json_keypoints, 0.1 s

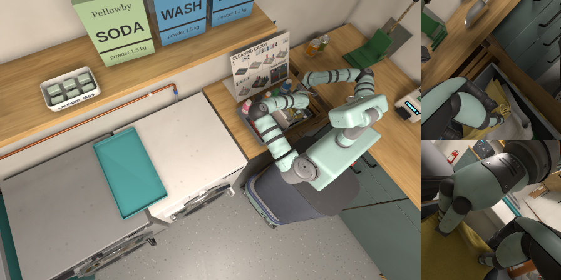R 390 -130 80, 2 22 -97, 5 97 23, 0, tips 12 29 105, 18 41 105, 4 42 106. L 312 -133 77, 2 22 -97, 5 97 22, 0, tips 12 -29 106, 18 -42 105, 3 -42 106. Base. Camera 124 711 1234, 28 -27 -92, -61 -79 4
{"right": {"points": [387.4, -157.3, 197.0, 389.7, -140.1, 77.8, 390.6, -120.6, 82.3], "thumb": [11.8, 29.3, 105.4], "index": [18.4, 41.5, 105.3], "middle": [3.6, 41.9, 105.9]}, "left": {"points": [310.4, -159.9, 193.5, 312.8, -123.2, 78.8, 311.8, -142.8, 74.3], "thumb": [12.2, -29.0, 105.6], "index": [17.7, -42.0, 105.4], "middle": [2.9, -41.6, 105.7]}, "base": [0.0, 0.0, 0.000]}

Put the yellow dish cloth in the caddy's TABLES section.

{"right": {"points": [387.9, -151.4, 188.8, 390.2, -131.0, 70.2, 391.1, -111.6, 75.2], "thumb": [13.3, 43.5, 101.3], "index": [17.0, 34.3, 102.4], "middle": [3.5, 37.0, 103.8]}, "left": {"points": [310.2, -153.1, 185.5, 313.1, -114.1, 71.6, 312.1, -133.4, 66.7], "thumb": [13.6, -43.4, 101.4], "index": [16.9, -34.7, 103.0], "middle": [3.8, -37.6, 104.0]}}
